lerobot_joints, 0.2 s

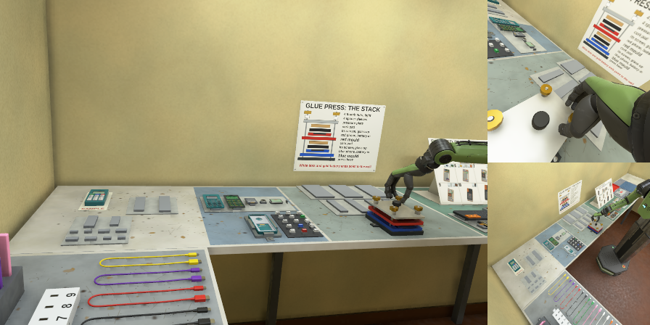R joints -25 32 117 -61 63, 361 -330 90, 9 10 -99, 78 -62 1, 40, tips 15 19 124, 21 75 125, 4 74 125, -11 64 119. Torso joints 825. Base. Camera 536 1051 478, 28 -93 -23, -95 -30 7
{"j1.pos": -25.5, "j2.pos": 32.2, "j3.pos": 117.2, "j4.pos": -61.1, "j5.pos": 63.2, "grip.pos": 42, "thumb_x.pos": 15.3, "thumb_y.pos": 19.4, "thumb_z.pos": 124.0, "index_x.pos": 20.8, "index_y.pos": 74.6, "index_z.pos": 125.4, "middle_x.pos": 3.7, "middle_y.pos": 74.3, "middle_z.pos": 125.0, "ring_x.pos": -11.0, "ring_y.pos": 64.0, "ring_z.pos": 119.2, "t1.pos": 824.8, "forward.pos": 0.0, "left.pos": 0.0, "turn_left.pos": 0.0}

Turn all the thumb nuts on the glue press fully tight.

{"j1.pos": -27.0, "j2.pos": 34.5, "j3.pos": 117.4, "j4.pos": -60.7, "j5.pos": 66.7, "grip.pos": 42, "thumb_x.pos": 15.3, "thumb_y.pos": 19.9, "thumb_z.pos": 124.0, "index_x.pos": 20.8, "index_y.pos": 74.4, "index_z.pos": 125.4, "middle_x.pos": 4.3, "middle_y.pos": 73.7, "middle_z.pos": 125.6, "ring_x.pos": -11.0, "ring_y.pos": 62.0, "ring_z.pos": 118.2, "t1.pos": 824.8, "forward.pos": 0.1, "left.pos": 0.0, "turn_left.pos": 0.0}
